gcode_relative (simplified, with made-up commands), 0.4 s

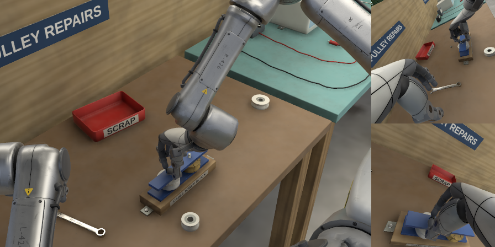R 558 23 80, 10 11 -99, 95 -31 6, 0, tips 18 39 122, 19 62 123, 7 48 68, -11 47 61. L 586 324 181, 0 0 -100, -58 82 0, 47, tips 13 -19 134, 26 -82 135, 6 -82 135, -11 -44 71. Base. Camera 6 628 861, 50 -61 -61, -77 -64 1

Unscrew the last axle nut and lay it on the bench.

T1 G91 G1 X-1.2 Y0.7 Z2.3 A-0.1 B0.1 C12.2 S0.0
T2 G91 G1 X0.3 Y0.1 Z-0.2 A0.0 B0.0 C0.0 S46.9
